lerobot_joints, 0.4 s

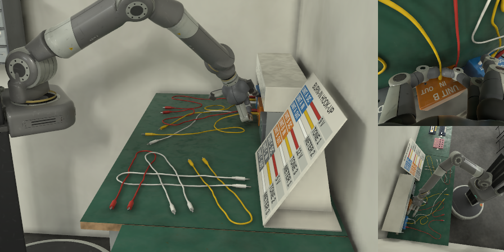R joints 42 54 44 92 -67 23 -26, 801 -106 21, 55 8 -83, 50 77 41, 0, tips 0 -14 157, 30 99 174, 0 10 159, -30 108 170. Torso joints 677. Base. Camera -120 -1391 560, 43 83 -35, 89 -46 0
{"j1.pos": 42.4, "j2.pos": 54.5, "j3.pos": 44.1, "j4.pos": 91.6, "j5.pos": -67.5, "j6.pos": 23.4, "j7.pos": -25.7, "grip.pos": 0, "thumb_x.pos": 0.0, "thumb_y.pos": -13.7, "thumb_z.pos": 156.7, "index_x.pos": 30.3, "index_y.pos": 99.2, "index_z.pos": 174.3, "middle_x.pos": 0.0, "middle_y.pos": 9.9, "middle_z.pos": 159.2, "ring_x.pos": -30.3, "ring_y.pos": 107.9, "ring_z.pos": 170.3, "t1.pos": 676.6, "forward.pos": 0.0, "left.pos": 0.0, "turn_left.pos": 0.0}

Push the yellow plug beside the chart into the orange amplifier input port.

{"j1.pos": 43.6, "j2.pos": 52.7, "j3.pos": 44.8, "j4.pos": 94.4, "j5.pos": -69.0, "j6.pos": 22.9, "j7.pos": -23.3, "grip.pos": 14, "thumb_x.pos": 0.0, "thumb_y.pos": -23.7, "thumb_z.pos": 158.8, "index_x.pos": 30.3, "index_y.pos": 122.1, "index_z.pos": 159.7, "middle_x.pos": 0.0, "middle_y.pos": 22.0, "middle_z.pos": 160.3, "ring_x.pos": -30.3, "ring_y.pos": 125.0, "ring_z.pos": 157.3, "t1.pos": 676.7, "forward.pos": 0.0, "left.pos": 0.0, "turn_left.pos": 0.0}
